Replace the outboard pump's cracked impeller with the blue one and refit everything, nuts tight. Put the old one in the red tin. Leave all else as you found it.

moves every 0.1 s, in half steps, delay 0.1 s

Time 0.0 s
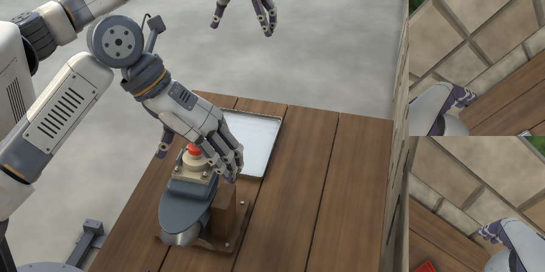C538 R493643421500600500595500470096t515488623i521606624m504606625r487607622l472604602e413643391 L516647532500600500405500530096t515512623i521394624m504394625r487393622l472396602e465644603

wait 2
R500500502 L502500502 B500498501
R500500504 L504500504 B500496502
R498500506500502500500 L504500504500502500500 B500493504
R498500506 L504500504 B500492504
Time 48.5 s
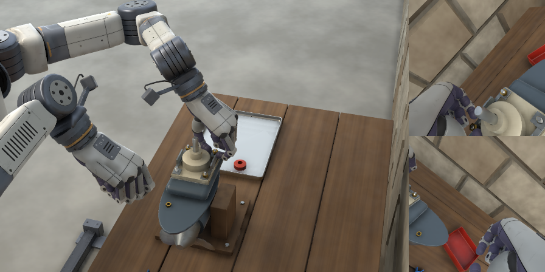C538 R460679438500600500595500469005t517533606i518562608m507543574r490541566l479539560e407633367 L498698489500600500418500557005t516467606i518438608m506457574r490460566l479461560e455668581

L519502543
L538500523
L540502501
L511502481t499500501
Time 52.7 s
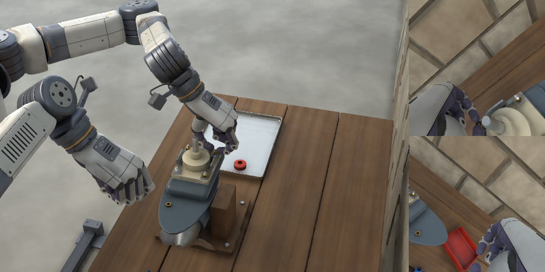C538 R461679438500600500595500469005t517533606i518562608m507543574r490541566l479539560e407633367 L501697490500600500406500534000t518465606i519444608m506455564r490457557l478459551e457666578

L500500500500494500500
L500500500500494500500
Lt501493496i502509495m500500499r500499499
Lt501494497i502507496
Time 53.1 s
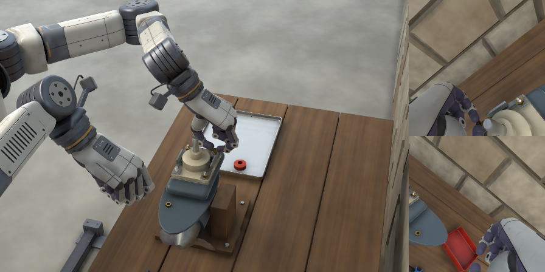C538 R460679438500600500595500469005t517533606i518562608m507543574r490541566l479539560e407633367 L501697490500600500404500529000t518465606i519444608m506455563r490457556l478458551e458666577

Lt500496498i501505497
Li500506497
L498500498
hold
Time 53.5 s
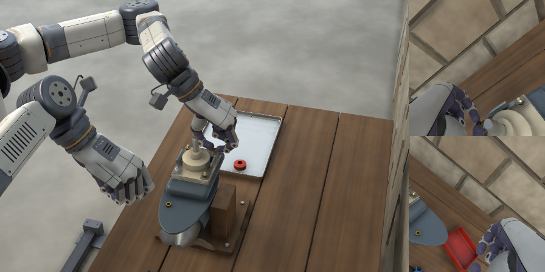C538 R460679438500600500595500469005t517533606i518562608m507543574r490541566l479539560e407633367 L501697490500600500404500529000t518465606i519445608m506455562r490457556l478458551e458666577

L498496500i501505497
L498492500i502506496
L500490500i501505496
L500486500m500500501
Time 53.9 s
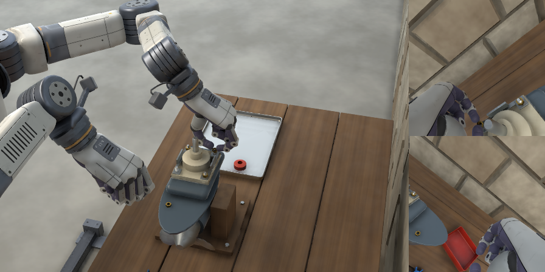C538 R460679438500600500595500469005t517533606i518562608m507543574r490541566l479539560e407633367 L501696490500600500404500529000t517465606i519445608m506455562r490457556l478458551e458665577

L500482500i500505497r500500501l500500501
L505486512i501504498
L510492533502502500500r500501501
R507502508500498500500 L516498557500504500500
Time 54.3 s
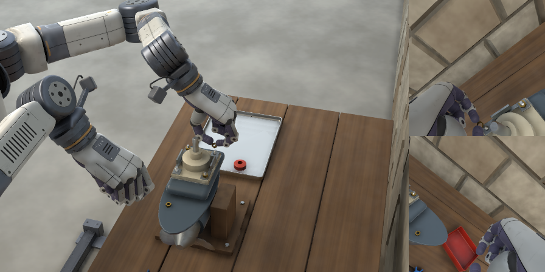C538 R460679438500600500595500469005t517533606i518562608m507543574r490541566l479539560e407633367 L502693492500600500404500529000t517465607i519445608m506455563r490457557l478458551e457664579

R522506521500494500500 L522502577500504500500e464502561
R537512535500490500500 L520518589500506500500e455506571
R552518548500486500500 L514542587500506500500
R560520558500484500500 L506560578500506500500
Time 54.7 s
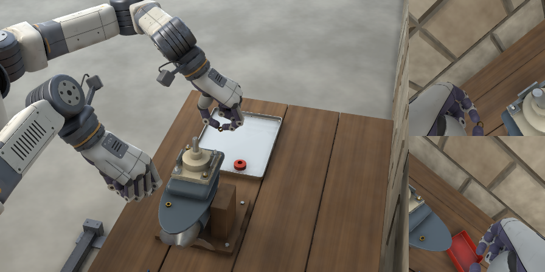C538 R466681443500600500597500475005t517533606i518562608m507543574r490541566l479539560e414634372 L505695509500600500406500533000t517465607i519445608m506455563r490458557l478458552e447667593

R567520561500484500500 L501572572500506500500
R569522563500484500500 L499576568500508500500
R567522565500482500500 L497576568500506500500
R565522562500482498500 L497576568500506500500
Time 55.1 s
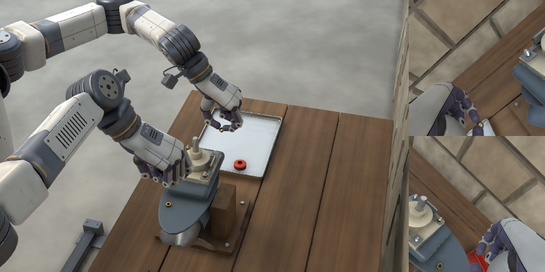C538 R480686457499600500599501487005t517533606i518562608m507543574r490541566l479539560e425637384 L505711524500600500407500538000t517465607i519445608m506455563r490458557l478458552e436672604

R562522558502484498500 L497578568500506500500
R554518550502486498500 L497576566500506500500
R543512541500490498500 L497576566500506500500
R528514524500494500500 L497574566498506500500
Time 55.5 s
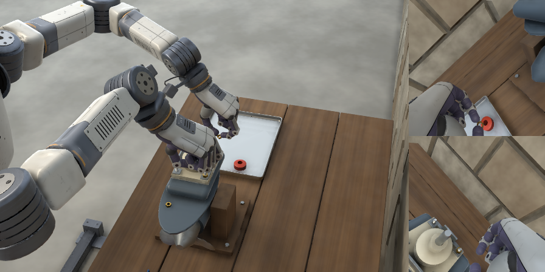C538 R493690469500600500600500499005t517533606i518562608m507543574r490541566l479539560e432641395 L504728539500600500409500542000t517465607i519445608m506455563r490458557l478458552e425674611

R511520511 L497572564500506500500
R500520502 L498560554500504498500
L497546540500504500500
R500502498 L498536526
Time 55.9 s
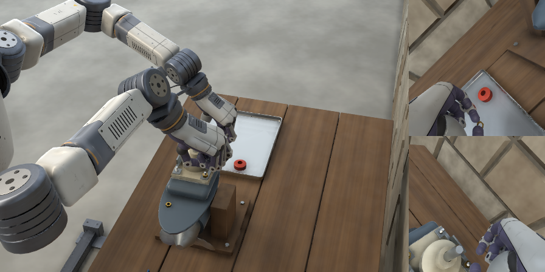C538 R495694472499600500600501501005t517533606i518562608m507543574r490541566l479539560e434643396 L504742552500600500411500546000t517465607i519445608m506455563r490458557l478458552e419675614

L501530510
L500526502
L500518500
L500512498
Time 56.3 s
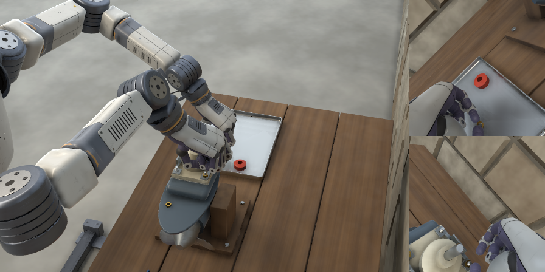C538 R495694472499600500600501501005t517533606i518562608m507543574r490541566l479539560e433643396 L503749555500600500411500546000t517465607i519445608m506455563r490458557l478458552e420676614

L500508498
hold
Li500503499
Lt500497499i500503499
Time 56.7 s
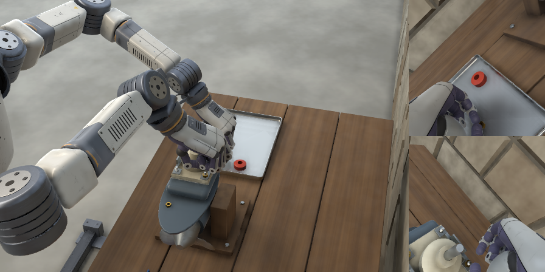C538 R495694472499600500600501501005t517533606i518562608m507543574r490541566l479539560e433643396 L503750554500600500411500546000t518461605i520448606m506455563r490458557l478458552e420677614

Lt500498502i500501502m500501511r500502509l501503508
Lt500497502
Lt500497501
R500504500 Lt500507501i498490500m500500502
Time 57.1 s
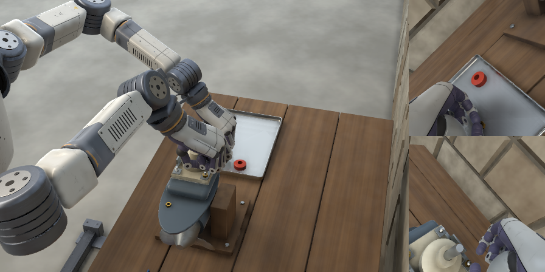C538 R495694472500600500600500501005t517533606i518562608m507543574r490541566l479539560e433643396 L503750554500600500411500546000t517460607i519448608m506457574r490460565l479461559e420677614

R500516500 Lm500500501
R500526500 Lt500507499
R500526500 Li500497500
R498518496500500498500 L500498500
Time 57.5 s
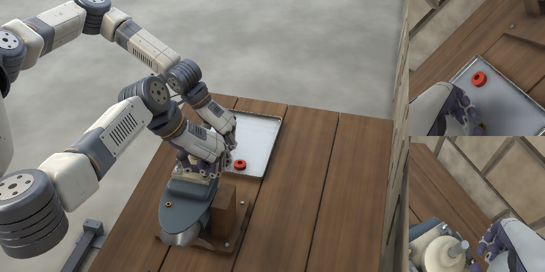C538 R495698472499600500600501501005t517533606i518562608m507543574r490541566l479539560e434645396 L503750554500600500411500546005t517467606i518439608m506457574r490460566l479461560e420677614

R485508483 L500492500
R476502480 L500480500
R484500497 L500464498
R496500522 L498452496
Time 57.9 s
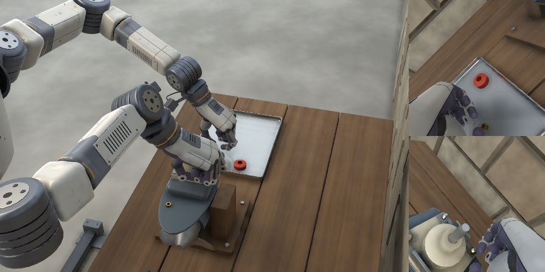C538 R492699469501600500600499501005t517533606i518562608m507543574r490541566l479539560e433645393 L503746554500600500411500546005t517468606i518439608m506457575r490460566l479461560e419676614

R501500536i500499500 L497446492500498500500
R505502542 L495438486500496500500
R527502540 L493424480500494500500
R541502535 L491416481498492500500
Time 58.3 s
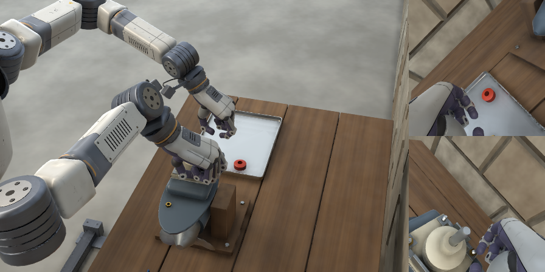C538 R494699473500600501600500500005t517533606i518562608m507543574r490541566l479539560e435645397 L502731550500600501410500544005t517468606i518439608m506457575r490460566l479461560e418673615

R530502498 L490410479498492500500
R508500471 L488402467500492500500
R499502462t502501500 L483402465500494502500
R495502462 L484404471500494502500
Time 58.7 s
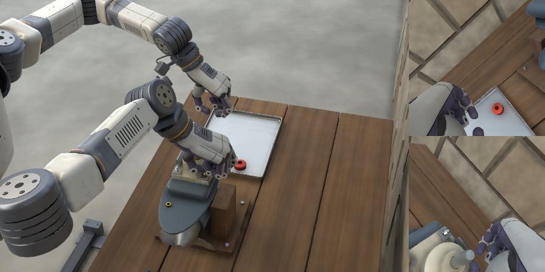C538 R498699472500600500600500501003t524534606i518561608m507543574r490541566l479539560e435646397 L499710545500600500408500538005t517468606i518439608m506457575r490460566l479461560e420670615

R474502468t495498500 L482406477500492500500
R460502477t490497500 L478406475502492500500e521478490
R472500494t488496501 L476406474502494500500e523476490
R490498523t496499500 L478414479500494500500
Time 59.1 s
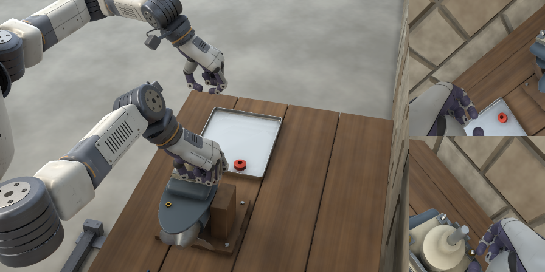C538 R492699469501600500600499500005t517532606i518561608m507543574r490541566l479539560e433645393 L495690539501600500406501533005t517468606i518439608m506457575r490460566l479461560e425666612

R501500538t500500501 L485434491
R507502540t502500500 L492454497500496502500
R527502540 L496478500
R543502537i500502501
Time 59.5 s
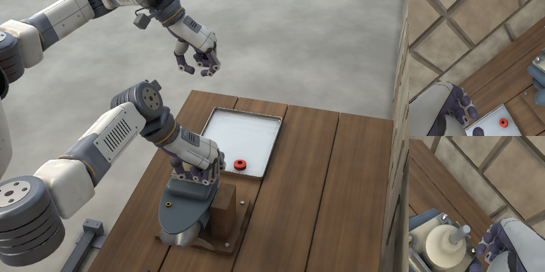C538 R494699469500600500600500498003t518532606i519557606m507543574r490541566l479539560e434645396 L492678535500600501405500530005t517468606i518439608m506457575r490460566l479461560e429664610

R536500526i499506502
R515504485t500501500i500502500
R499500462
R491502459
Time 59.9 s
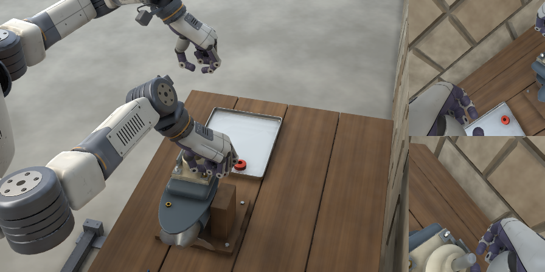C538 R498699472500600500600500502003t523534606i518562608m507543574r490541566l479539560e435646397 L492679539500600500405500530005t517468606i518439608m506457575r490460566l479461560e428664610

R474502468i500499500
R459502485t489496501
R471502510t488494501
R497500538t496498500
